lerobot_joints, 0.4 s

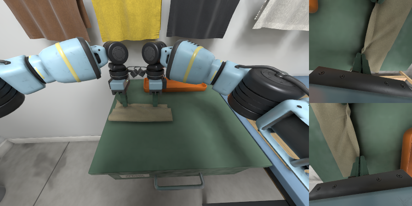R joints 128 4 -85 61 100 -102 -33, 571 -4 823, -21 0 -98, 98 3 -21, 2. L joints 133 24 -93 77 105 -97 -35, 571 132 824, -20 -1 -98, -98 -2 20, 2. Torso joints 253. Base. Head 0 45. Camera 241 0 1155, 71 0 -71, 0 -100 0
{"right_j1.pos": 127.9, "right_j2.pos": 3.7, "right_j3.pos": -85.4, "right_j4.pos": 60.8, "right_j5.pos": 99.6, "right_j6.pos": -101.6, "right_j7.pos": -33.1, "right_grip.pos": 2, "left_j1.pos": 132.7, "left_j2.pos": 24.2, "left_j3.pos": -93.4, "left_j4.pos": 77.4, "left_j5.pos": 105.3, "left_j6.pos": -97.0, "left_j7.pos": -35.4, "left_grip.pos": 2, "t1.pos": 252.6, "forward.pos": 0.0, "left.pos": 0.0, "turn_left.pos": 0.0, "pan.pos": -0.1, "tilt.pos": 45.0}

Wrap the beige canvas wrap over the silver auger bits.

{"right_j1.pos": 128.0, "right_j2.pos": 4.3, "right_j3.pos": -85.6, "right_j4.pos": 62.3, "right_j5.pos": 98.5, "right_j6.pos": -100.5, "right_j7.pos": -32.4, "right_grip.pos": 8, "left_j1.pos": 132.7, "left_j2.pos": 25.0, "left_j3.pos": -93.3, "left_j4.pos": 79.3, "left_j5.pos": 104.0, "left_j6.pos": -95.4, "left_j7.pos": -34.5, "left_grip.pos": 15, "t1.pos": 252.5, "forward.pos": 0.0, "left.pos": 0.0, "turn_left.pos": 0.0, "pan.pos": -0.2, "tilt.pos": 44.9}
